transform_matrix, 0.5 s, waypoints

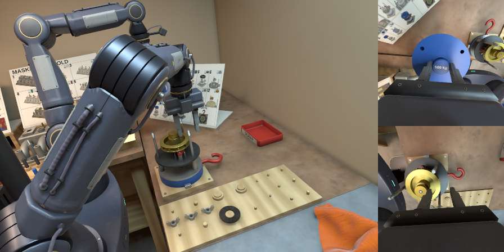R 431 77 183, 1 1 -100, 100 0 1, 46. L 372 346 313, 0 0 -100, 0 -100 0, 43. Base. Camera 300 -563 525, 18 87 -45, 95 -28 -16
right matrix: 0.002 1.000 0.007 0.431 1.000 -0.002 0.006 0.077 0.006 0.007 -1.000 0.183; gripper: 0.046
left matrix: 1.000 -0.001 -0.001 0.372 -0.001 -1.000 0.001 0.346 -0.001 -0.001 -1.000 0.313; gripper: 0.043
base: 0.000 0.000 0.000

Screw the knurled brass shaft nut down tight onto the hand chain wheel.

right matrix: -0.003 1.000 0.002 0.399 1.000 0.003 0.001 0.069 0.001 0.002 -1.000 0.183
left matrix: 1.000 0.000 -0.001 0.372 0.000 -1.000 0.001 0.346 -0.001 -0.001 -1.000 0.314; gripper: 0.034
